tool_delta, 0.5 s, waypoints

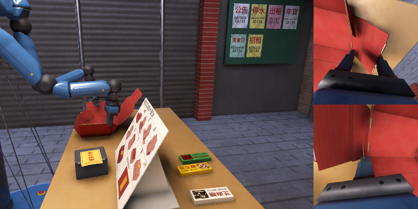R -261 429 1176, -20 97 12, -45 -20 87, 2. L -401 391 1485, 21 98 -2, -20 7 98, 64. Base. Camera 502, 0 26 97, 100 -1 0

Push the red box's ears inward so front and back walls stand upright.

R522518521523459517498 L500500500 B500500500
